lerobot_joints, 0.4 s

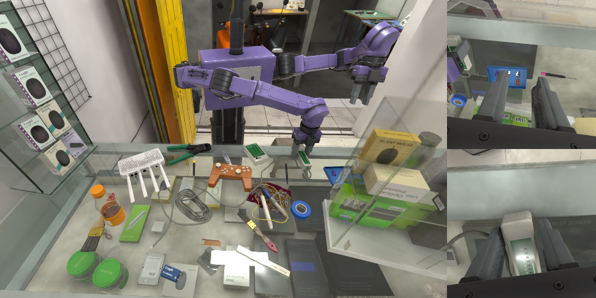R joints 107 -22 65 54 -31 -90 101, 463 184 1016, 0 -1 -100, 11 99 -1, 45. L joints 123 84 88 111 -30 -129 57, 435 386 1223, 24 -9 -97, 34 94 0, 34. Torso joints 815. Base. Camera 1011 -256 1608, -73 15 -67, 20 98 -1
{"right_j1.pos": 106.9, "right_j2.pos": -22.4, "right_j3.pos": 64.9, "right_j4.pos": 54.0, "right_j5.pos": -31.3, "right_j6.pos": -90.4, "right_j7.pos": 101.5, "right_grip.pos": 48, "left_j1.pos": 123.1, "left_j2.pos": 84.1, "left_j3.pos": 88.4, "left_j4.pos": 111.4, "left_j5.pos": -30.4, "left_j6.pos": -129.2, "left_j7.pos": 57.0, "left_grip.pos": 37, "t1.pos": 815.3, "forward.pos": 0.0, "left.pos": 0.0, "turn_left.pos": 0.0}

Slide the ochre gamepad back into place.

{"right_j1.pos": 110.5, "right_j2.pos": -20.3, "right_j3.pos": 68.9, "right_j4.pos": 55.3, "right_j5.pos": -29.1, "right_j6.pos": -95.3, "right_j7.pos": 103.9, "right_grip.pos": 64, "left_j1.pos": 123.2, "left_j2.pos": 84.2, "left_j3.pos": 88.5, "left_j4.pos": 111.6, "left_j5.pos": -30.3, "left_j6.pos": -129.3, "left_j7.pos": 57.1, "left_grip.pos": 37, "t1.pos": 815.6, "forward.pos": 0.0, "left.pos": 0.0, "turn_left.pos": 0.0}
